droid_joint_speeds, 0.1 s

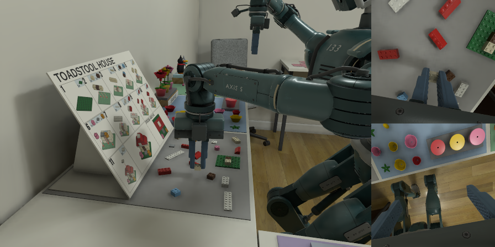R joints 133 53 -96 116 -54 104 -114, 329 -208 258, 0 0 -100, 0 -100 0, 110. L joints 91 65 -91 101 90 -90 -44, 455 340 38, 0 0 -100, -99 -17 0, 15. Torso joints 252. Base. Camera 367 942 363, 18 -92 -35, -98 -20 1

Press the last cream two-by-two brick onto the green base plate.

[0.00, 0.00, 0.00, 0.00, 0.00, 0.00, 0.00, 0.00, -0.05, -0.08, 0.06, 0.62, -0.02, -0.01, 0.50, 1.00, 0.001, 0.000, 0.000, 0.00]
